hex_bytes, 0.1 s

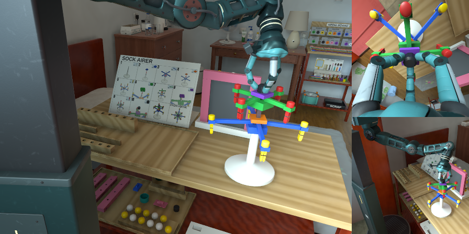R 271 250 777, 0 100 0, -6 0 100, 26, tips 0 -22 152, 18 10 152, -19 11 151. Base. Camera 1340, 1 42 91, 100 -3 0

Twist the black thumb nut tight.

8008008008008007AAEB08007DA81A82681A81A7DA81A81A800800800
